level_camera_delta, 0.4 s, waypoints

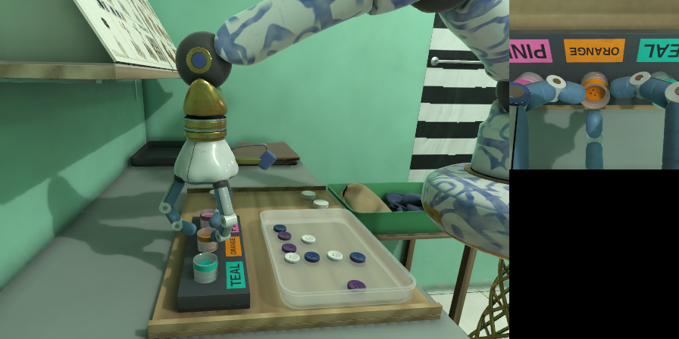R -68 233 441, 0 100 0, -41 0 -91, 30, tips 0 -18 133, 22 13 136, -22 13 135. Base. Camera 1092, 1 28 96, 100 -2 0

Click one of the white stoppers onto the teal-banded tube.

R499497503500501500502t500492500i500500497m500500497 B500500500
